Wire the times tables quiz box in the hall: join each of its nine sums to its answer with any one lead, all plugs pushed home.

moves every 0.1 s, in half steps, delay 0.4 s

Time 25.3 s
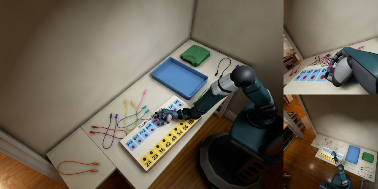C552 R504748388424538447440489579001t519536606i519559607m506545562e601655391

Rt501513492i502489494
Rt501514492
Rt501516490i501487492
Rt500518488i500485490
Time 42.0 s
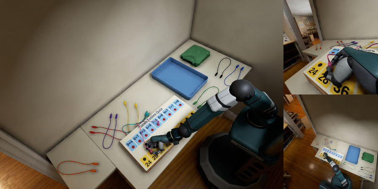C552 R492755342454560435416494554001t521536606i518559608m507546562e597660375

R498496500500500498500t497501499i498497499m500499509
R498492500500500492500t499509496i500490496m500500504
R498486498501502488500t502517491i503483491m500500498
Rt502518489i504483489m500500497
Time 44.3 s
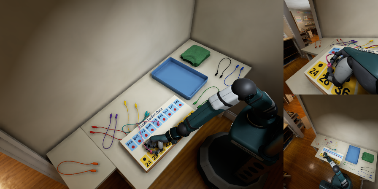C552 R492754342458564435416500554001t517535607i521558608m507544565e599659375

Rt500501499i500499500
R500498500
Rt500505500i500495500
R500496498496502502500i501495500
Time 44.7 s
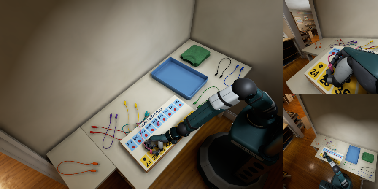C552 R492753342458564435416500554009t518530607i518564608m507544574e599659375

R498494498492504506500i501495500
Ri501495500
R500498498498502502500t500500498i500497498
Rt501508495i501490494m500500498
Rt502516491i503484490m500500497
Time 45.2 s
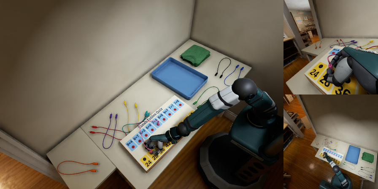C552 R492753342457563435416500555004t518533607i518561608m507543574e599658375

R500498500500500500500t503517490i504483489m500500497
Rm500500497
Rt503517490i504483489m500500497
Rm500500497
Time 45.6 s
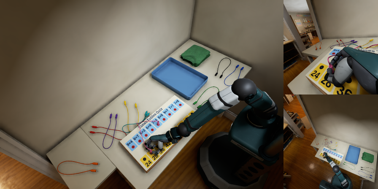C552 R492752341455560434417500556002t517534606i518558608m507543574e599659375

Ri504482489m500500497
R502500500498500500500
R502502500498502502500t503517490m500500497
R504508500
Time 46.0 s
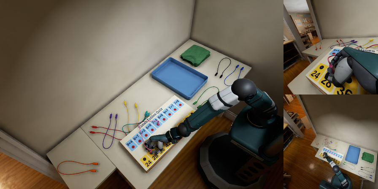C552 R492752341455560434417500556000t517535606i518557608m507544570e599659375

R504514502i504482488m500500497
R504518502500500498500
R504522500
R504520500m500501499
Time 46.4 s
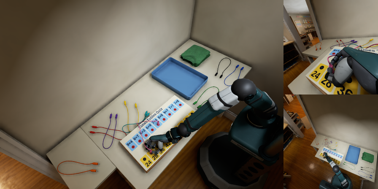C552 R492752341454558433417500556000t518535606i518557608m507544566e598659375

R506520500
hold
hold
R504508500t501514493i503484490m500500501
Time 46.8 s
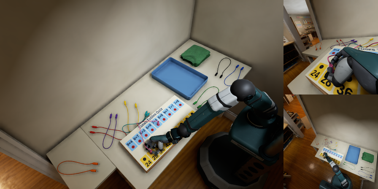C552 R492753341454558433417499556000t519536605i519557608m507544563e597660375

R502498500t500505498i501495496m500499505
R500494500t499492501i499509499m499501507
R502494502t498488502i498513500m499501508
R504488506t499487501i498514500m500500506
R509480516500502500500t499492501i499508500m500499504
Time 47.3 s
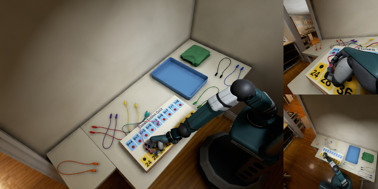C552 R492754341454559433417500556000t519536605i519557608m507544563e598660375

R519458531498506496500t500497500i500502500m500499503
R526438547495512488500
R529440567489520475500t500501500i500499500
R528456583484528467500
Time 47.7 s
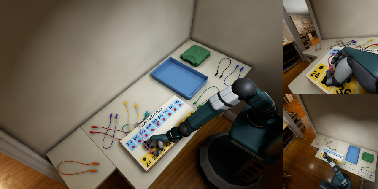C552 R492751342454559433417500556018t517524606i517570608m506544572e599659375

R533472598484532465500
R539480608486534467500
R543488612485536469500
R543494612487536471500
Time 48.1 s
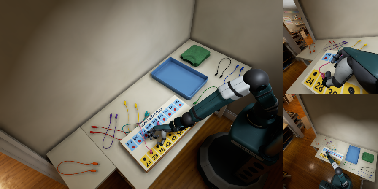C552 R498740354454560435425514565019t517523607i517571608m506544574e609650380

R544496614487536473500
R546500616487538475500
R548504616487538477500
R550504617489538477500
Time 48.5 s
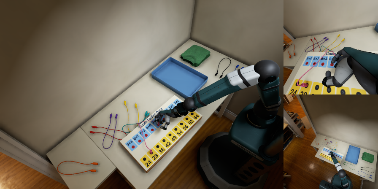C552 R507736377452563439450537578019t517523607i517571607m506544575e620644387

R550504617487540479500
R550506615487540479500
R550508615487540479500
R550508615487540481500
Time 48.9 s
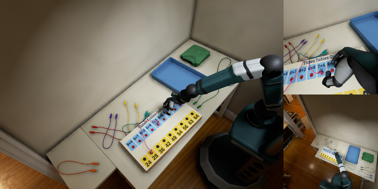C552 R517736400447566447481552584019t517523607i517571607m506544575e626642392

R552510615487542481500
R555510613487542481500
R557512613487542483500
R559512611487542483500
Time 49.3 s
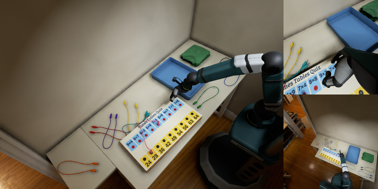C552 R528737424442570457514560579019t517523607i517571607m506544575e629641396

R561512607485542483500
R565512605485542485500
R569512601487544485500
R575512596485544485500
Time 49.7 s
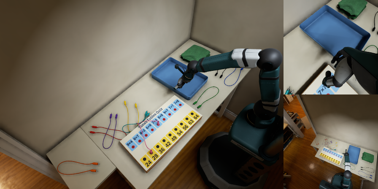C552 R539740447440573469545564563019t517523607i517571607m506544575e628642402

R584514584485542485500
R590514574485542485500
R599514563483544485500
R604516553483544485500
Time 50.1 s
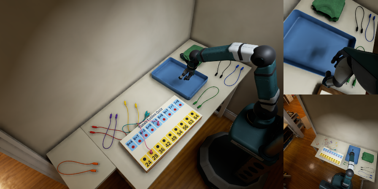C552 R554742469440577480568563537019t517523607i517571607m506544575e627645411

R604516543483544485500
R604516537483544485500
R603518531481544485500
R601518527479546483500
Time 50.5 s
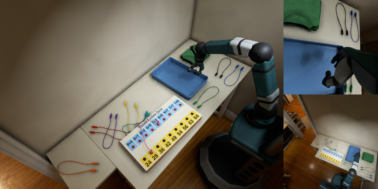C552 R575745484444582489582557505019t517523607i517571607m506544575e629647420

R597520521479546483500
R595522515477546481500t500503500i500496500
R590522508475546479500t500503499i500496499m500500499
R584524504473544479500t500503500i500497500m500500499
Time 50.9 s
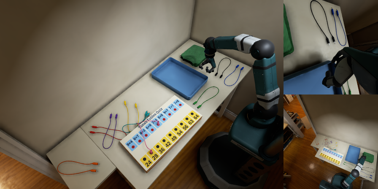C552 R598748492450587495584546471019t517523607i517571607m506544575e634649427

R570526501471542477500t501504499i501496499m500500499
R556528501469538476500t500501500i500500501m500500501
R536526500477526481500t500502499i500496499m500500499
R518522499485516487500t500499501i500501501m500500501
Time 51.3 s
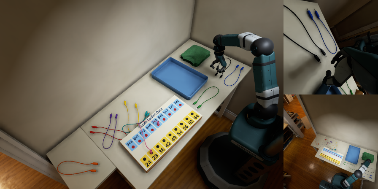C552 R620753495461592494572527437015t517526606i517567607m506544574e639654436

R506512498492508494500i500501500
R500504500498502498500
Rt500499500
hold
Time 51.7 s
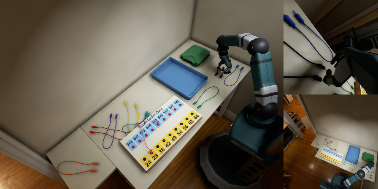C552 R632758495473595484557503418011t517528606i518565607m506544573e642662447

R498502500
R500512500
R500524502
R498534504
